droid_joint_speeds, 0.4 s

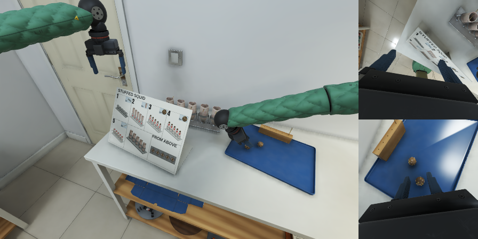R joints 97 43 -124 112 67 -104 -20, 691 -346 57, 2 -72 -69, -100 -3 0, 43. L joints 105 51 -93 97 -80 98 -133, 806 299 374, 0 0 -100, 0 -100 0, 110. Torso joints 730. Base. Camera 151 1 640, 77 0 -63, 0 -100 0

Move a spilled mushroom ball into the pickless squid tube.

[-0.07, -0.02, 0.00, -0.06, -0.01, 0.02, 0.04, 0.64, 0.00, 0.00, 0.00, 0.00, 0.00, 0.00, 0.00, 0.00, 0.000, 0.000, 0.000, 0.000]
